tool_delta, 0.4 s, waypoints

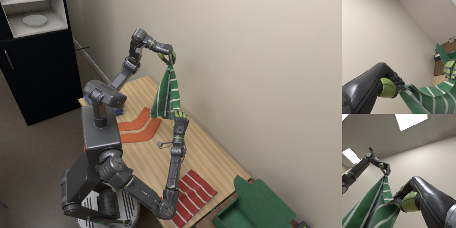R 160 930 910, -8 3 100, 11 -99 4, 0, tips 14 40 124, 22 51 126, 5 48 126, -13 47 122, -28 48 109. L 103 737 1082, 53 85 -5, -81 52 26, 0, tips 14 -39 125, 22 -49 125, 4 -48 126, -13 -47 122, -28 -49 109. Base. Camera 2217, 10 72 69, 99 -14 0

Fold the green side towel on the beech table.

R508519491525491511500t506539478i497476488m500488493r500501500l500500500 L477513519494507503500t506460477i496522488m501512493r500499500l500499500
